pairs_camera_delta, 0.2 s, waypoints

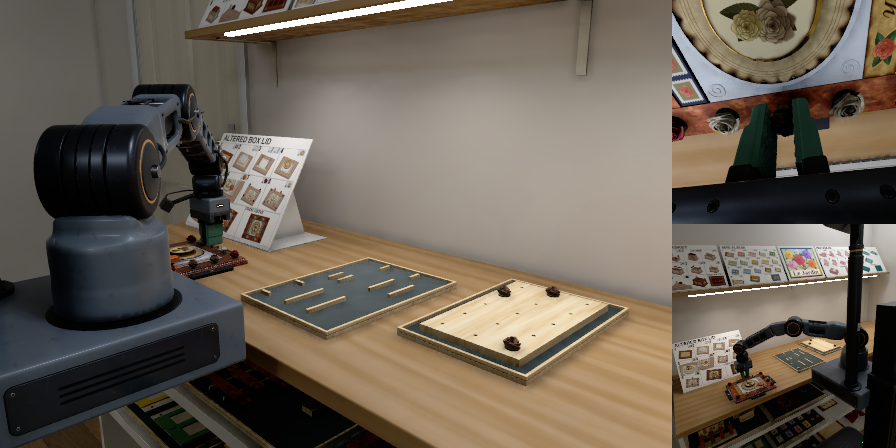R -298 35 1316, 1 97 22, -68 -16 72, 17. Base. Camera 1165, -1 -97 -22

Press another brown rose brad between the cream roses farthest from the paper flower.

position x=+0 y=+6 z=+1 rotation rx=+0.1 ry=+0.0 rz=-0.1 grip=-4
